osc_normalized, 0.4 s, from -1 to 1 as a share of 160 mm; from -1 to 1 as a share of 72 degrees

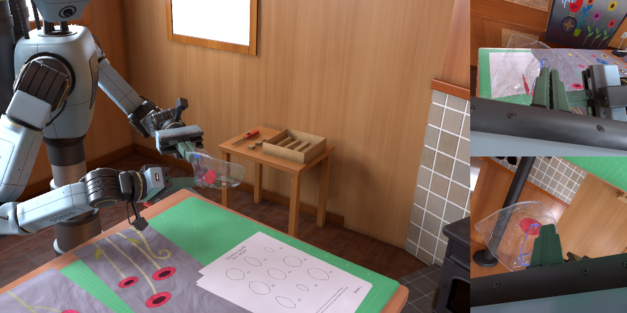R 346 -342 124, 90 39 -19, -42 63 -66, 0. L 356 -321 181, 28 -96 -7, -96 -28 0, 2. Camera 311 -1371 661, 13 90 -42, 99 -13 1

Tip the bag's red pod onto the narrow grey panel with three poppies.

[-0.058, -0.028, 0.028, 0.571, 0.199, -0.121, 0.35, 0.001, 0.000, 0.028, 0.000, 0.000, 0.000, 0.96]
